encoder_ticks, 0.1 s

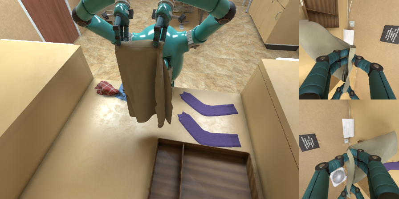R joints 152 68 -78 98 89 -95 -111, 480 -155 562, 81 -6 -58, -57 10 -82, 0, tips 0 -8 143, 12 7 145, -12 8 145. L joints 149 50 -75 84 -90 81 59, 507 -13 567, 79 -23 -57, 56 -11 82, 1, tips 0 10 144, 12 -9 145, -12 -8 145. Torso joints 460. Base. Camera 1028 -7 878, -64 -6 -77, -3 100 -5
3775,2822,1161,3166,3056,966,781,0,0,-8,143,12,7,145,-12,8,145,3744,2615,1196,3005,1021,2974,2721,1,0,10,144,12,-9,145,-12,-8,145,460,0,0,2048

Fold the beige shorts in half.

3773,2823,1162,3167,3057,969,786,0,0,8,134,12,-6,139,-12,-6,138,3747,2612,1194,3000,1021,2980,2718,0,0,-9,134,12,6,138,-12,5,138,460,0,0,2048
